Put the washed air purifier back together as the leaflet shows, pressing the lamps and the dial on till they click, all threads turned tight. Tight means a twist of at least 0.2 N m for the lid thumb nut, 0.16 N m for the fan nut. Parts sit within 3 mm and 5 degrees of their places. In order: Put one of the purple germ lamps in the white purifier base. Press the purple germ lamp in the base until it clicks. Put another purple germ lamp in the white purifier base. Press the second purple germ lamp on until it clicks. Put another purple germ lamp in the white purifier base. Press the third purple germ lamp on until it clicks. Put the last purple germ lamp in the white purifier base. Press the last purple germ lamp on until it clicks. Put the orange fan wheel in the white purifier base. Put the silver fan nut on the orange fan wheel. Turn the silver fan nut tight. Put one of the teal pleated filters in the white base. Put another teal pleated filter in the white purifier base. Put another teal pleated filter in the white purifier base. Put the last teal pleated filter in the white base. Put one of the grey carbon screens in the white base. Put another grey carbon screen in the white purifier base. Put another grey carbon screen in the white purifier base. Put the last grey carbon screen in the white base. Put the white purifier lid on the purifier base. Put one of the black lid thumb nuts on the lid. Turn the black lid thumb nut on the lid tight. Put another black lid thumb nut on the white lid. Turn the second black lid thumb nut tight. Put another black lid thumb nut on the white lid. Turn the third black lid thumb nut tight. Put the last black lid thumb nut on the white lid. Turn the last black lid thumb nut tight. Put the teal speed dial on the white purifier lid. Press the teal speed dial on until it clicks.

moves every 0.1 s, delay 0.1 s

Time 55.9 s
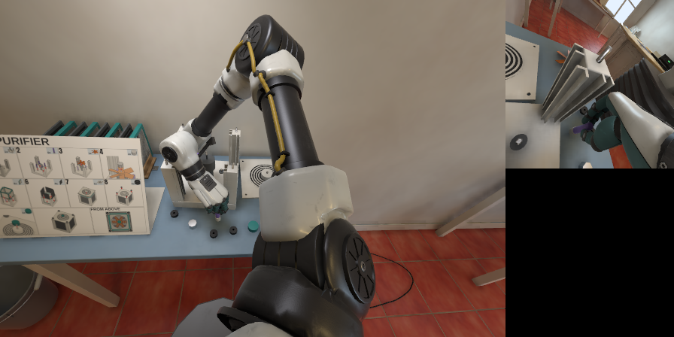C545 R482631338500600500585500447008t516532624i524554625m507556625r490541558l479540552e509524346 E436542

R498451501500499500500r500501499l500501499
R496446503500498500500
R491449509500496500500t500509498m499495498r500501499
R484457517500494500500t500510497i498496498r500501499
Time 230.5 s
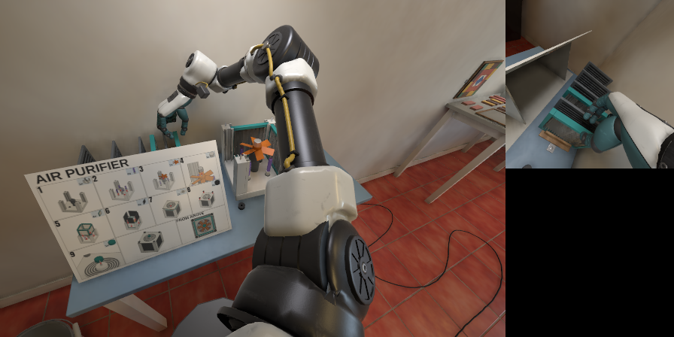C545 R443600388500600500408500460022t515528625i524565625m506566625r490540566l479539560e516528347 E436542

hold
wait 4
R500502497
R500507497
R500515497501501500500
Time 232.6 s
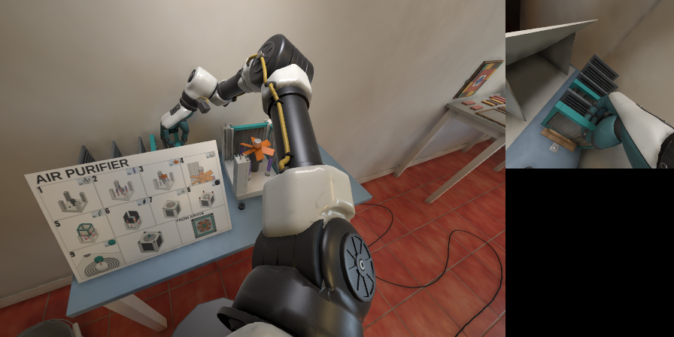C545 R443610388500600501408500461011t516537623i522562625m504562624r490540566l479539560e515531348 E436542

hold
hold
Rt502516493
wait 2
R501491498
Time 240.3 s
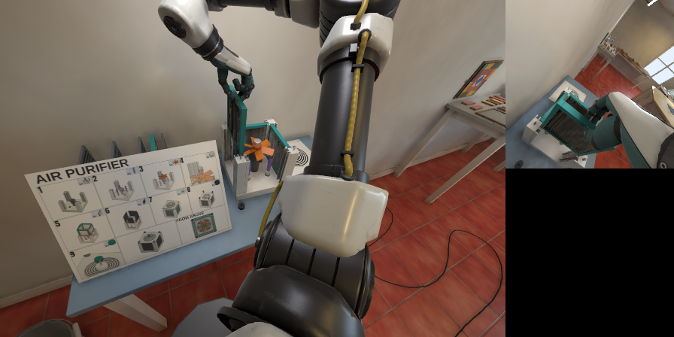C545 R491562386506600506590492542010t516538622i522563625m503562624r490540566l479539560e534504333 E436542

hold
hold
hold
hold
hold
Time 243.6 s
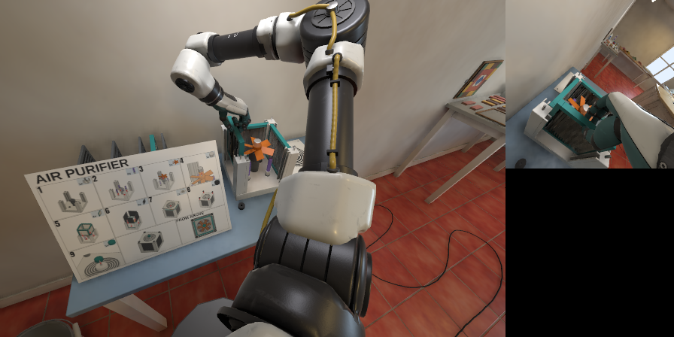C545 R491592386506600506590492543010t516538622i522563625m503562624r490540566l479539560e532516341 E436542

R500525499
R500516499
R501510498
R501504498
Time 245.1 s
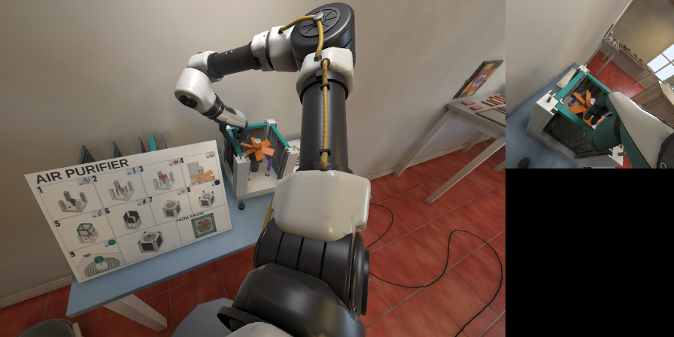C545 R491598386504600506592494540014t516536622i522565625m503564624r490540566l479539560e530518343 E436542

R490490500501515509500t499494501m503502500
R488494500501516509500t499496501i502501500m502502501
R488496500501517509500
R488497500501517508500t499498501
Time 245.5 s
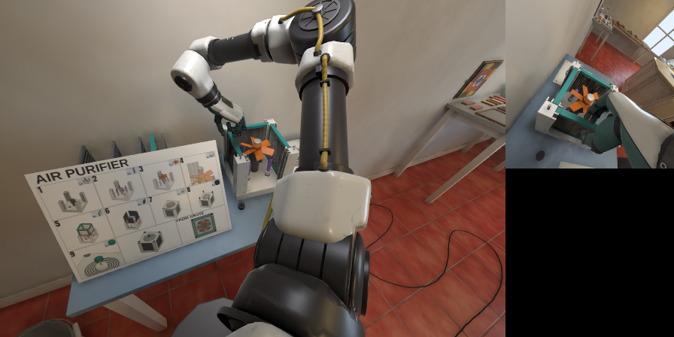C545 R486594386493600507598505519020t516530624i523565625m505565625r490540566l479539560e528516342 E436542

R488499500501517508500m501500500
R487499500501517508500
R487499499500517508500
R487500499500518507500
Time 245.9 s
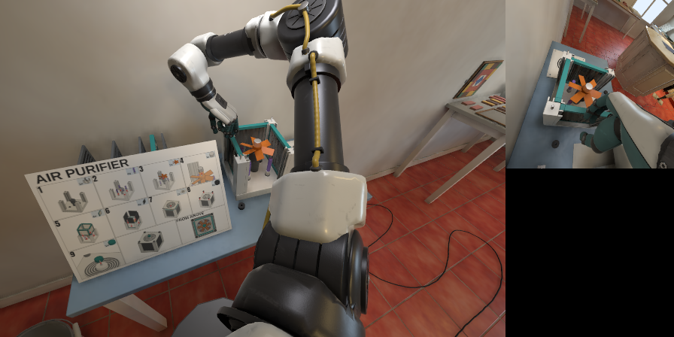C545 R480594387484598512598517494023t515528625i524566625m506566625r490540566l479539560e524515342 E436542

R487500499501518507500
R487499498501518506500
R487499498500518506500
R486500498500517506500
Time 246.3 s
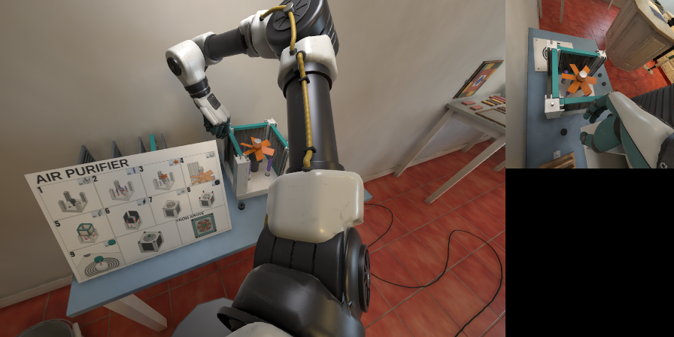C545 R474594387478596518591527467023t515528625i524566625m507566625r490540566l479539560e519516342 E436542

R486500497500518506500
R486499497500518505500
R486499497500518505500
R486499496499518505500
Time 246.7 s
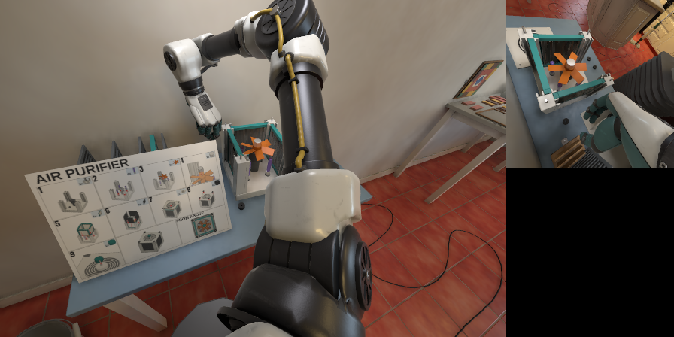C545 R468595387476594524576533444023t515528625i524566625m507566625r490540566l479539560e515516343 E436542

R486499496499518505500
R486498496499518505500
R486498496499518504500
R485498496499518504500
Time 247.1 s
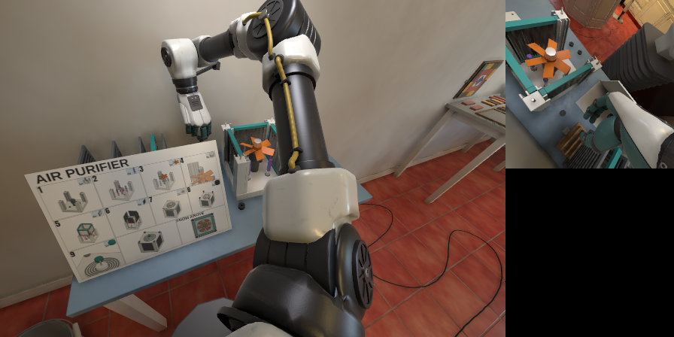C545 R461595386477593529556537425023t515528625i524566625m507566625r490540566l479539560e512517343 E436542

R485499495498519504500
R485499494498519504500
R485498495498518503500
R485498495498518503500
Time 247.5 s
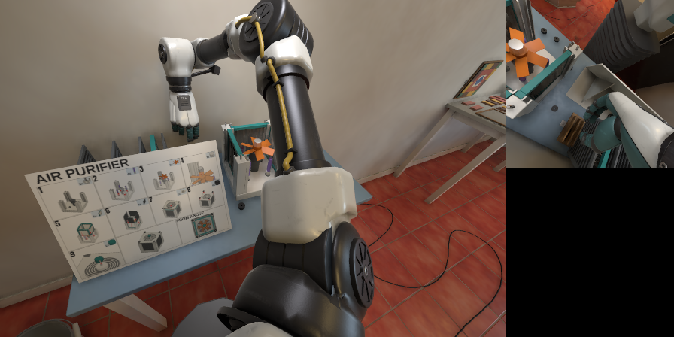C545 R454595385481593533530537412023t515528625i524566625m507566625r490540566l479539560e509518343 E436542

R485498495498518503500
R485498495497518503500
R485499496497519503500
R485499496497519503500
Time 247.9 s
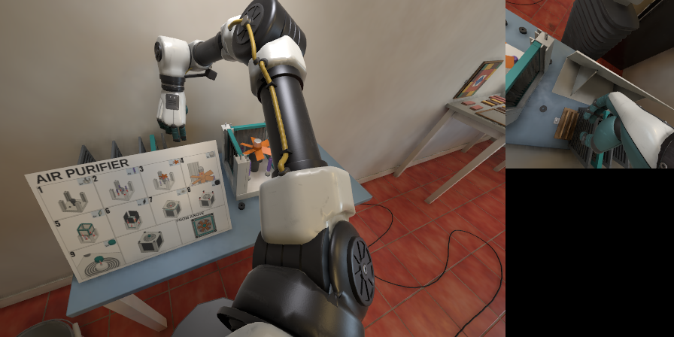C545 R448595384487593533504534406023t515528625i524566625m507566625r490540566l479539560e506519343 E436542

R485498496496518503500
R485498496496518503500
R485498496496518502500
R486498496496518502500
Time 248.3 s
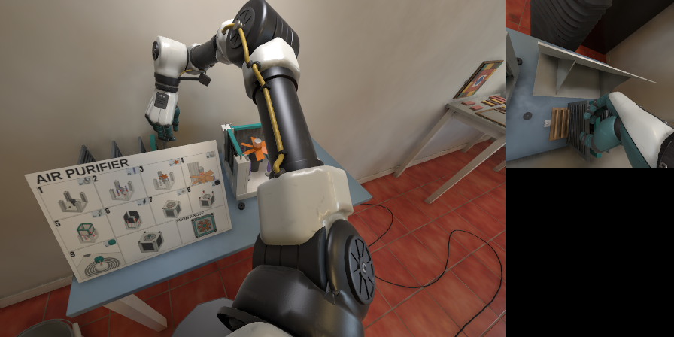C545 R441596382493595531476528407023t515528625i524566625m507566625r490540566l479539560e504520343 E436542

R486499496495518502500
R486499497495518502500
R485499497495518503500
R486499497494518503500
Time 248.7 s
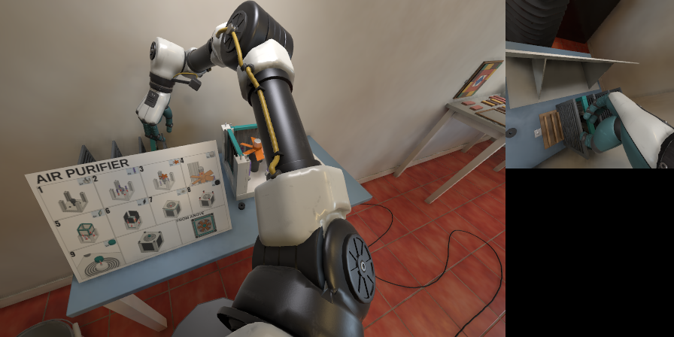C545 R435596381498597525451521415023t515528625i524566625m507566625r490540566l479539560e502521343 E436542

R487500497494517502500
R488500498494518502500
R489500498494518502500
R491502498493517502500
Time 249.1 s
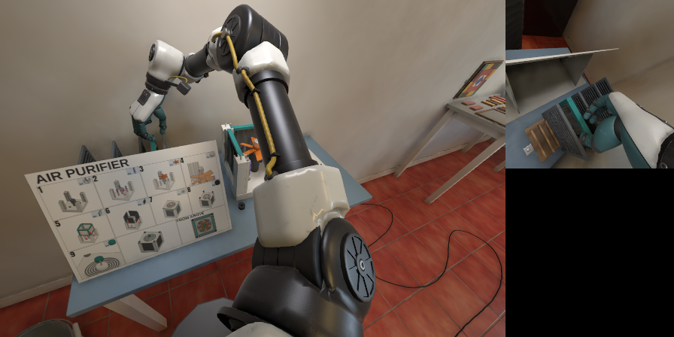C545 R429597381501599516429512430023t515528625i524566625m507566625r490540566l479539560e500522343 E436542

R492503498493517502500
R494504498494517502500
R496503498494515502500
R498502499496511502500
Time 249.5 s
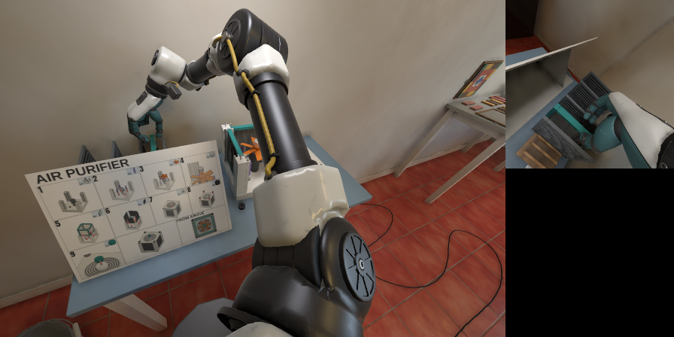C545 R425599380501600505413504450023t515528625i524566625m507566625r490540566l479539560e501523343 E436542

R499502499497506501500
R500500499499503501500
hold
hold
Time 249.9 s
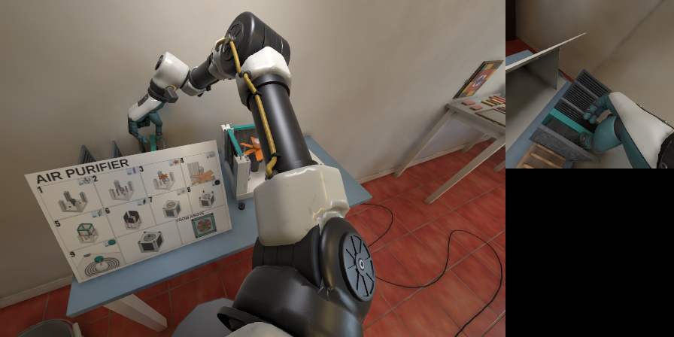C545 R424600380500600500408500460023t515528625i524566625m507566625r490540566l479539560e502524344 E436542

hold
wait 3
R500502498
R499508497
R498515497
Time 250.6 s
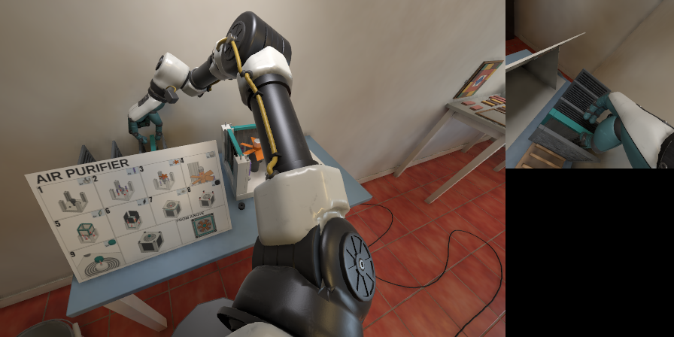C545 R424601380499600501408500460023t515528625i524566625m507566625r490540566l479539560e502524344 E436542

R499519498
R500517498
R500511498
R500504499
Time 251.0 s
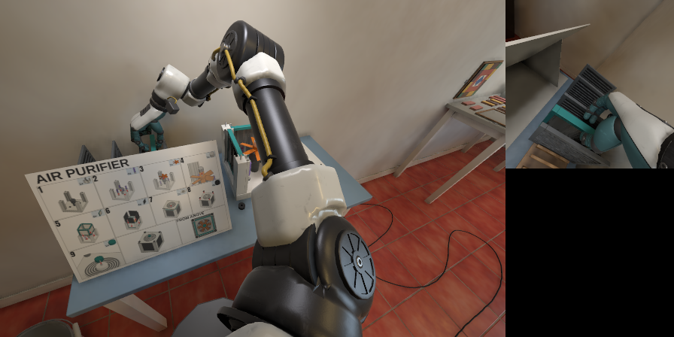C545 R423609380500600500408500460023t515528625i524566625m507566625r490540566l479539560e499527345 E436542

hold
hold
hold
R501498498t501510499i498496500m498494498
Rt502515496i498493498m498493497
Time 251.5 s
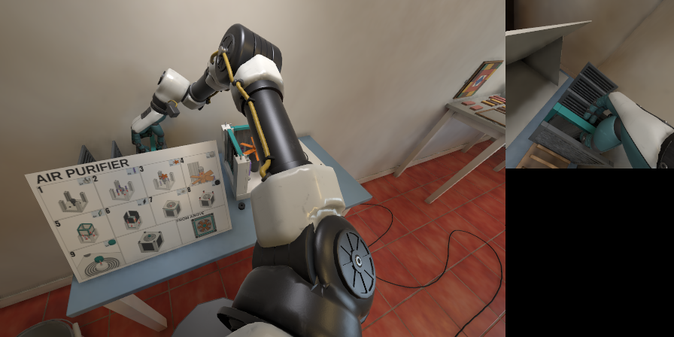C545 R423610380499600501408500460022t515528625i524566625m506565625r490540566l479539560e499528345 E436542

Rt502515496i498493498m499493497
Rt502516495i499493498m499493497
Rt502516494i499493498m499493497
hold
hold
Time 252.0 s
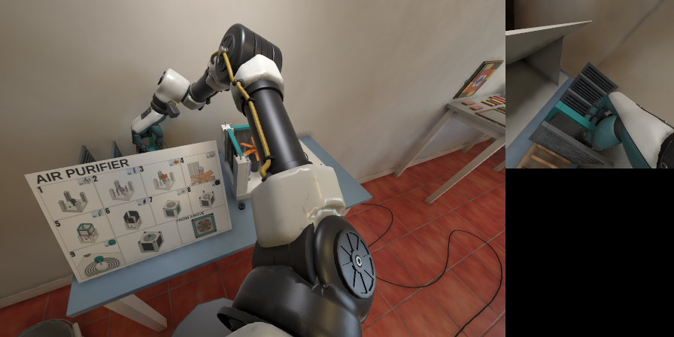C545 R423610380499600501408500460010t515536623i522562625m504561624r490540566l479539560e499528345 E436542

hold
hold
R501491498
R501483498
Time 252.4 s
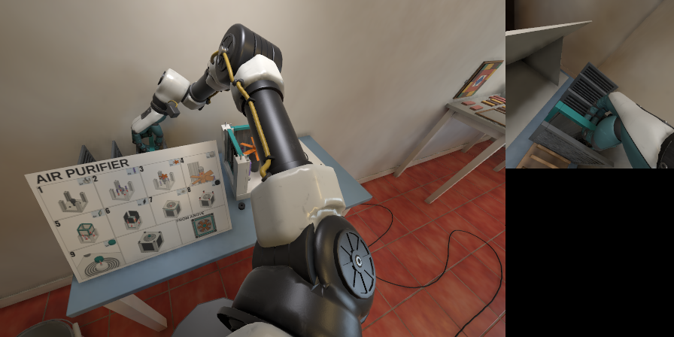C545 R423610380499600501408500460010t515537623i522562625m503561624r490540566l479539560e499528345 E436542

R500470498
R500459498500501500500
R501451495
R502447493500502500500
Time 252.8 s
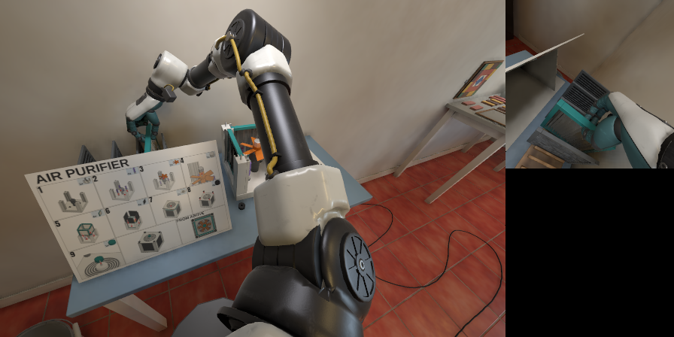C545 R423597379499600501408499461010t516537623i522562625m503561623r490540566l479539560e502523344 E436542

R502446490
R503447488
R506448489499503500500
R511449494499507500500
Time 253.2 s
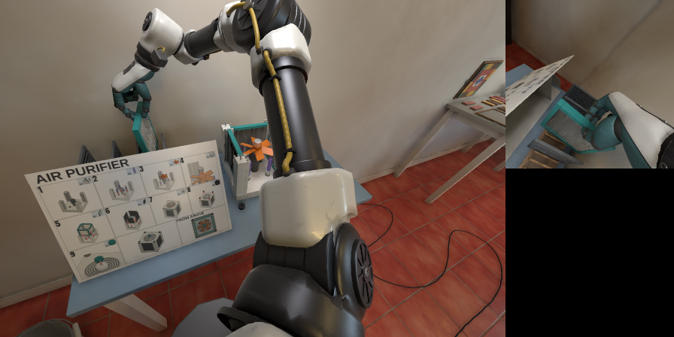C545 R424575376499600501407499463010t516537623i522562625m503561623r490540566l479539560e507514340 E436542

R519458502499512500500
R525469510500516501500
R527477516500518501500
R527479517499517500500
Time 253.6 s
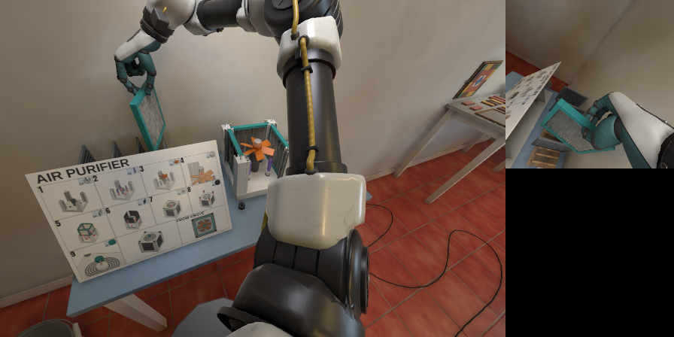C545 R432559378498600500402498482010t516537623i522562625m503561623r490540566l479539560e518509338 E436542

R524472517499517500500
R521462515500515500500
R516456511501512500500
R510458507500508500500
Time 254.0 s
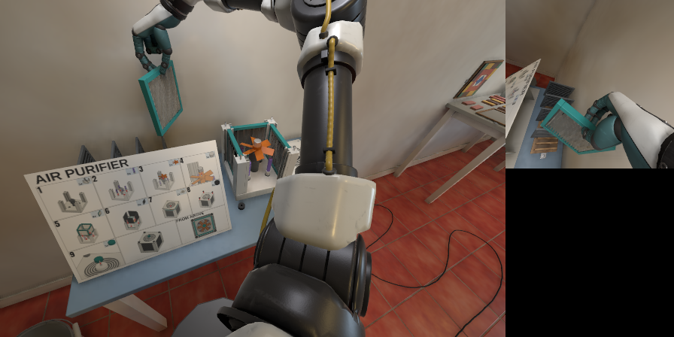C545 R442546386497600500400497506010t516537623i522562625m503561623r490540566l479539560e527508337 E436542

R505470503500506500500
R502485500500505500500
R501494500
hold
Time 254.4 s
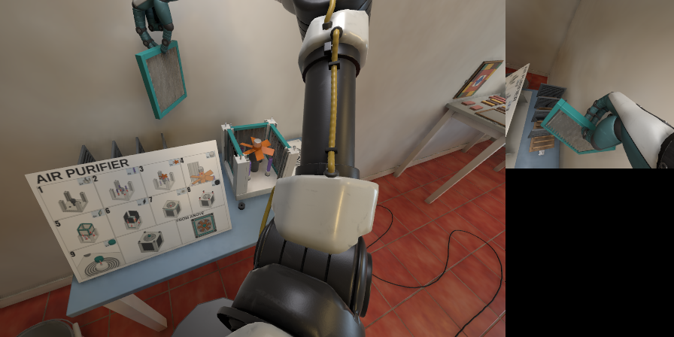C545 R444536388497600500401497515010t516537623i522562625m503561623r490540566l479539560e526505335 E436542

hold
hold
hold
hold
B500502497
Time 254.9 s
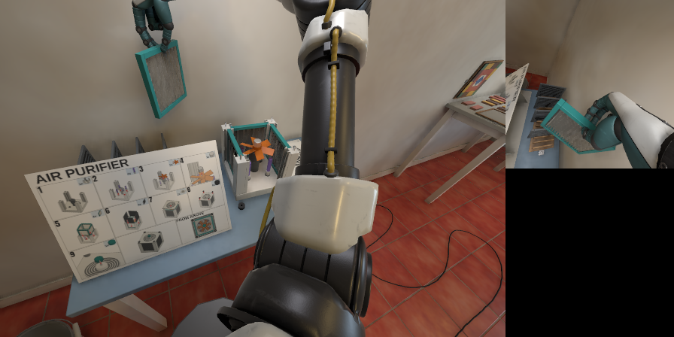C545 R444536388497600500401497514010t516537623i522562625m503561623r490540566l479539560e526505335 E436542

B502508489
B504516477
B506525465
B509532454
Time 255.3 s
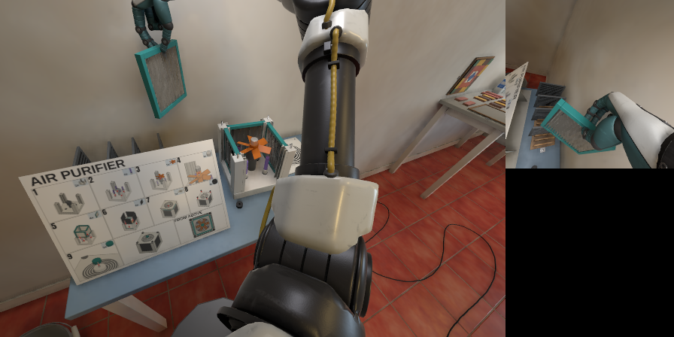C545 R444536388497600499401497514010t516537623i522562625m503561623r490540566l479539560e525504334 E436542

B511539445
B513544437
B514547431
B515550426
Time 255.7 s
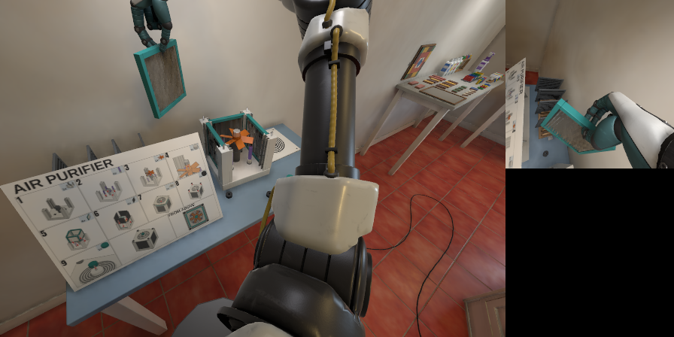C545 R444536388497600500401497514010t516537623i522562625m503561623r490540566l479539560e525504335 E436542

B515552424
B516553424
B515550428
B514548431
